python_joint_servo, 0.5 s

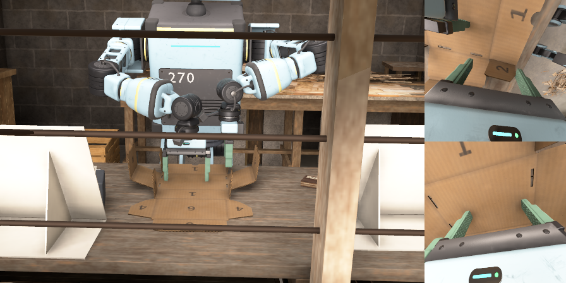R joints 96 9 -95 74 -100 80 -114, 509 -11 15, 0 0 -100, 1 -100 0, 109. L joints 111 29 -110 107 87 -71 -12, 431 113 51, -1 0 -100, -100 -1 1, 93. Torso joints 468. Base. Camera 1903 63 491, -97 0 -26, 0 100 1
right.servo_j([1.668, 0.158, -1.655, 1.296, -1.754, 1.402, -1.986])
right.gripper.move(0.109)
left.servo_j([1.933, 0.512, -1.922, 1.859, 1.525, -1.245, -0.210])
left.gripper.move(0.093)
torso.move(0.468)
base.move(0.000, 0.000, 0.000)

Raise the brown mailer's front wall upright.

right.servo_j([1.652, 0.126, -1.679, 1.246, -1.768, 1.403, -1.995])
right.gripper.move(0.110)
left.servo_j([1.960, 0.486, -1.871, 1.717, 1.601, -1.299, -0.341])
left.gripper.move(0.092)
torso.move(0.466)
